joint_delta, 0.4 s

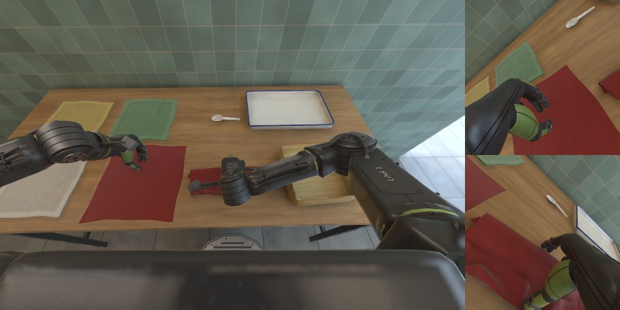R joints 63 16 -104 119 17 -97 104, 358 15 20, 7 -1 -100, 100 5 7, 96, tips 15 -10 123, 24 104 125, 6 104 125, -10 40 66, -21 39 60. L joints 56 83 -68 136 54 -66 60, 363 294 119, -14 -3 -99, -99 0 14, 20, tips 15 -29 124, 24 -64 125, 6 -64 125, -10 -40 66, -21 -39 59. Torso joints 449. Base. Head 0 57. Camera 92 2 584, 54 0 -84, 0 -100 0

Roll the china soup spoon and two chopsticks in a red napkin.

R503506507508508505494500t500500500i500500500m500500500r500500499l501500499 L500500500500500500500501t500501501i500499500m500500500r500500500l500500500 B500500500
